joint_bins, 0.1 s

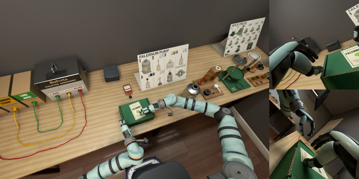R joints 64 53 -73 88 -24 45 67, 480 -37 990, 2 66 -75, 1 75 66, 38, tips 13 14 104, 18 65 106, 4 65 105. L joints 37 35 -57 133 13 -120 134, 452 97 1007, 65 -15 -74, -73 -37 -57, 22, tips 13 -22 105, 18 -57 105, 3 -56 105. Torso joints 290. Base. Camera 233 150 1797, 47 -20 -86, -32 -95 5

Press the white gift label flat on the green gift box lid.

127 127 129 126 129 130 126 124 128 128 128 128 128 128 128 128 128 132 147 130 130 139 151 119 72 128 128 128 128 128 128 128 128 128 128 128 128 128
